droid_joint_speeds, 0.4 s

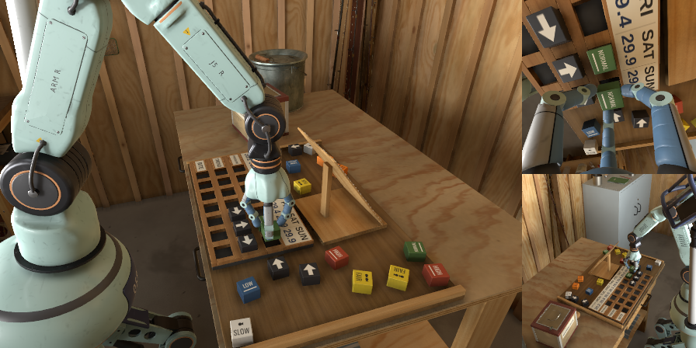R joints 10 11 124 3 35 33, 359 -67 77, 0 0 -100, 71 -71 0, 40, tips 0 -29 147, 24 14 146, -24 13 147. Torso joints 211. Base. Camera 200 -645 586, 21 82 -53, 96 -27 -4

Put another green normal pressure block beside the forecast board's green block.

[0.00, 0.08, 0.01, 0.01, -0.09, -0.06, 0.83, 0.000, 0.000, 0.000, 0.000, 0.000, 0.000, 0.000, 0.000, 0.000, 0.000, 0.000, 0.000, 0.000]
